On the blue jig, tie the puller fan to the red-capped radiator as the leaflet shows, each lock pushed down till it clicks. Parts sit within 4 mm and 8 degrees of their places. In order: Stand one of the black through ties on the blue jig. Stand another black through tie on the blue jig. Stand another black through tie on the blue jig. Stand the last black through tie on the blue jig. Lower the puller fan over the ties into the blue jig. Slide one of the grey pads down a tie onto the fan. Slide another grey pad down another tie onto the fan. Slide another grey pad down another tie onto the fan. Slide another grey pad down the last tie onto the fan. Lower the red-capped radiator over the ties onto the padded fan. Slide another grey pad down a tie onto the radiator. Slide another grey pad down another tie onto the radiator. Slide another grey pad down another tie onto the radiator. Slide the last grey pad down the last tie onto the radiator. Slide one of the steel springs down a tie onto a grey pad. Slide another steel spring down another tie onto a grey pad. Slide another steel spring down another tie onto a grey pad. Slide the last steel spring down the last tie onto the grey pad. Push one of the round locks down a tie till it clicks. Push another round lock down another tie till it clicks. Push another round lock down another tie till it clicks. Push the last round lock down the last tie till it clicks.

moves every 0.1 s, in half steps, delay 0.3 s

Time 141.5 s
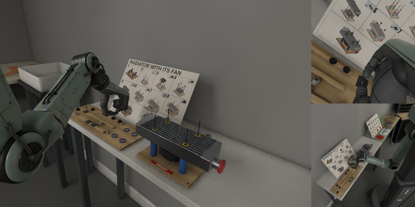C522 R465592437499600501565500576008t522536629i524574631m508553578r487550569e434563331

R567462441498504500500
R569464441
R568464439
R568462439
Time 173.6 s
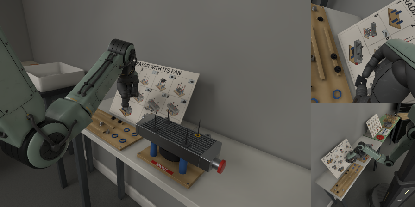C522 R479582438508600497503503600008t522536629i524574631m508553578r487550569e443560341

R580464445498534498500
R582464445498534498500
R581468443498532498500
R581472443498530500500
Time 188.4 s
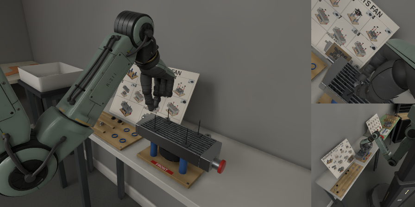C522 R505563398499600501554500584000t519544649i521571650m508552581r486550572e444563327

R500500500
hold
hold
R496506503t502505499m500501499r500501499
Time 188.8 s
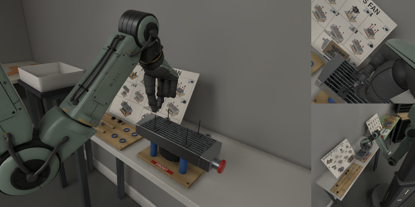C522 R507563397500600500554500584000t519544649i521571650m508552581r486550572e445563328

R495514505
R496516503
R498516500
R500516500
R500516500
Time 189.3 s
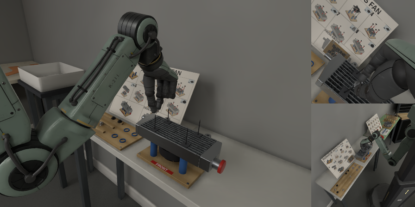C522 R506564397500600500554500584000t520544649i521571650m508553580r486550571e444563327

R500522500
R500530500
R500540500t500505498
R500548500
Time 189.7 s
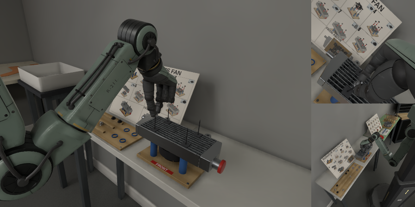C522 R506568397500600500554500584000t521544649i521571650m508553580r486551571e442563325

R500540500
R500526498
R500510500
hold
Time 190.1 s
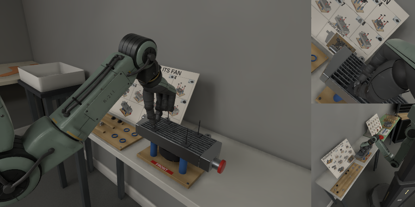C522 R506576397500600500554500584000t520544649i521571650m508553580r486551571e438564322

R500500500
hold
Rt500503499i501497499
Rt500501500i500499500
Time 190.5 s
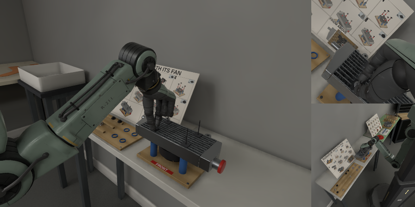C522 R506580397500600500554500584000t520544648i521571650m508553580r486551571e437564321

Rt500499500i500501500
hold
Rt500499500i500501500
Rt500499500
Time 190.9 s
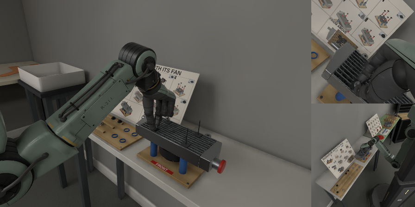C522 R506580397500600500554500584000t520544649i522571650m508553580r486551571e436564321

Rt500497500i499503500
Rt500493500i499506500m500500502r500499502
Rt500493500m500499506r500498505
Ri500503500r500499506
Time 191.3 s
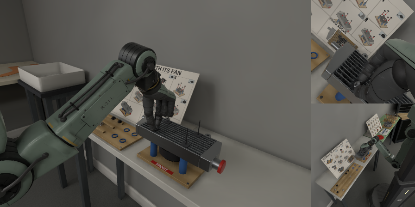C522 R506580397500600500554500584002t520542649i521573650m508553580r486551571e436564320

Ri500501500m500500506r500499505
Rt500499500m500500503r500500504
R500496500m500500503
R500476500
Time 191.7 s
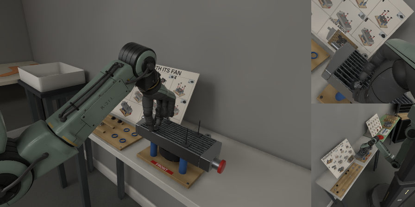C522 R506580397500600500554500584011t520535649i521578650m508552586r486549576e436564321

R498454502
R488442510
R473446521
R450480539500498500500
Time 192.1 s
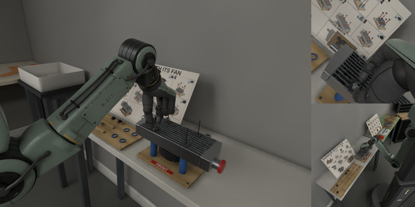C522 R506576397500600500554500584012t520535649i521578650m508552589r486549580e437564321

R429514555500496500500
R420530561500496500500
R420530561500496500500
R420530561500494502500
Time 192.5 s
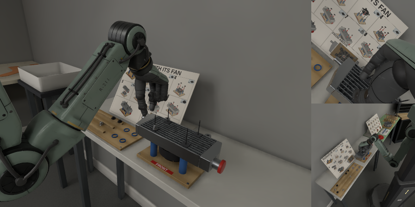C522 R498569404500600500553500585012t520535649i521578650m508552589r486549580e440563325

R420532561500494502500
R421532561502494502500
R420530561502494502500
R420530561502494500500
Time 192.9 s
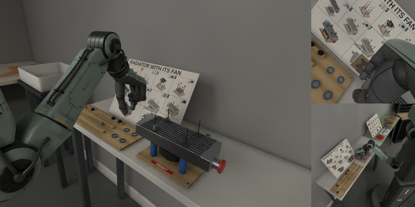C522 R479575418500600499550501586012t520535649i521578650m508552589r486549580e436564324

R421530561502492500500
R421530561502492502500
R421530561500494502500
R420530563500494502500
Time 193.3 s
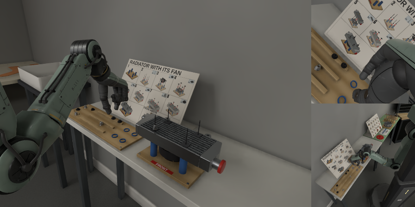C522 R461582431501600499546500589012t520535649i521578650m508552589r486549580e434564327

R420530563502494502500
R421530561502494502500
R421530561502494502500
R421528561502494502500
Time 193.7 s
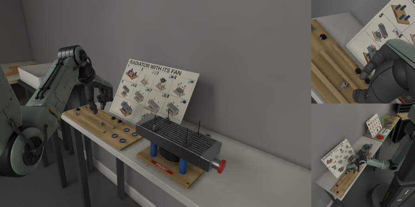C522 R443589445500600499542501591012t520535649i521578650m508552589r486549580e432562335

R421528561502494502500
R423528560
R429526557502496500500
R445520544
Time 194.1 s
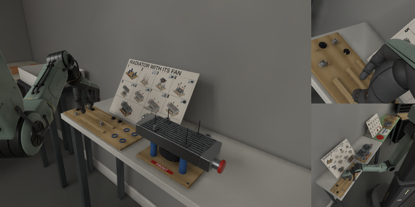C522 R426596459500600500538500593012t520534649i521578650m508552589r486549580e429560345

R465514529
R484506513
R496502503500500502500
hold
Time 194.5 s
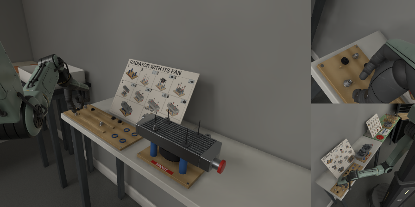C522 R411601469501600500536500593012t520534649i521578650m508552589r486549580e423556356

hold
hold
R494512503
R491524506
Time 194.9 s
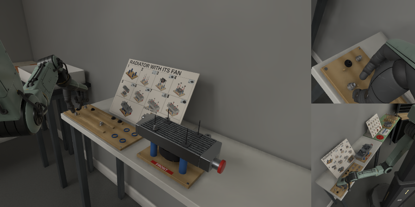C522 R410602470500600500536500593012t520534649i521578650m508552589r486549580e422555357

R493524505
R498520502
hold
hold
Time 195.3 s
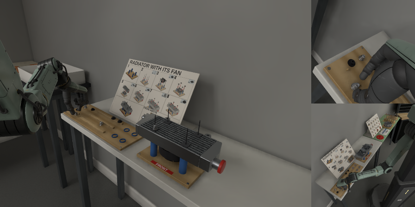C522 R409605471500600500536500593012t520534649i521578650m508552589r486549580e422555358

R500500498
hold
Rt500502500i500498500
Rt500505500i500495500
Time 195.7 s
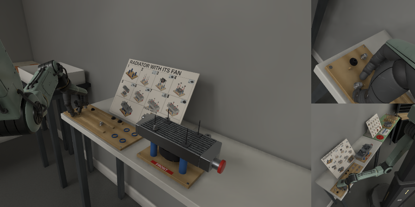C522 R409607471500600500536500593012t520534649i521578650m508552589r486549580e422555358

hold
Rt500504500i501495500
Rt500504500i501495500
Rt500504500i501495500
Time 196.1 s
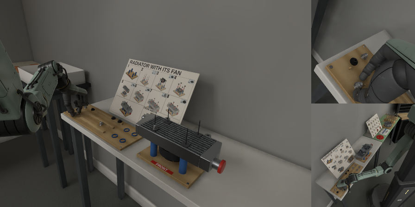C522 R409607471500600500536500593007t520537649i521576650m508552589r486549580e422555358

Rt499504500i500495500
Rt500501500i500498500
Rt500504498i500495498m500500498r500500498
Rt501505498i501495498m500500496r500500496
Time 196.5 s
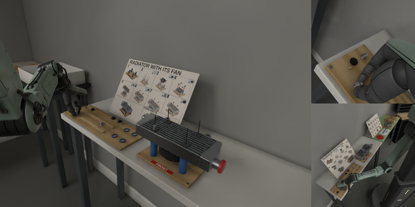C522 R409607471500600500536500593001t520541649i522570651m508552589r486549580e422555358

Rt501507498i501494498
Rm500500496r500500497
Rm500500496r500500497
Rm500500496r500500497
